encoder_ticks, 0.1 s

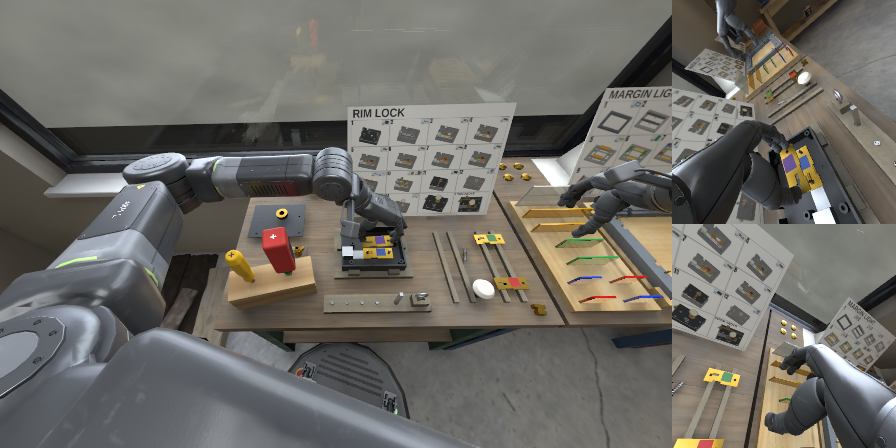R joints 81 71 -72 107 66 -67 39, 516 -358 172, -1 0 -100, 100 -1 -1, 66, tips 15 6 124, 23 88 126, 6 88 126, -10 40 66, -21 39 60. L joints 75 38 -81 116 70 -58 9, 404 20 89, -1 1 -100, -38 93 1, 57, tips 14 -10 125, 23 -81 125, 6 -84 125, -10 -43 56, -22 -42 51. Torso joints 258. Base. Head 17 51. Camera 99 21 557, 55 19 -82, 30 -95 -2
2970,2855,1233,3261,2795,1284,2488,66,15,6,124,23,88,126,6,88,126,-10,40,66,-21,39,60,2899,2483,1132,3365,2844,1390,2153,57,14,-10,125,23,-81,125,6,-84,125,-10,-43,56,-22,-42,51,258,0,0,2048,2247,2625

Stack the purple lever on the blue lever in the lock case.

2970,2855,1233,3262,2795,1284,2489,66,15,7,124,24,88,126,6,88,126,-10,41,66,-21,39,60,2884,2466,1120,3351,2847,1404,2114,43,16,-35,121,22,-71,124,6,-69,122,-10,-43,56,-21,-42,51,258,0,0,2048,2246,2625
